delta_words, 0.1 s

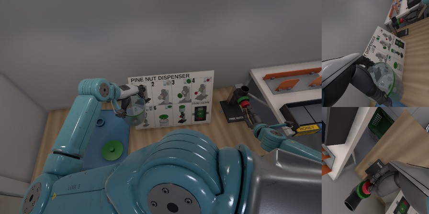R 397 697 433, -14 -1 99, 17 98 3, 9, tips 15 34 124, 21 57 126, 4 58 125. L -128 573 386, 0 100 0, -58 0 -82, 96, tips 15 13 123, 21 -105 125, 4 -100 126. Base. Camera 836, -2 84 55, 100 3 0

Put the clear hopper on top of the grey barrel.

R right 0 close 9t501513496i499491497m501496498 L up 1 close 11t500481504i500507502m500506500
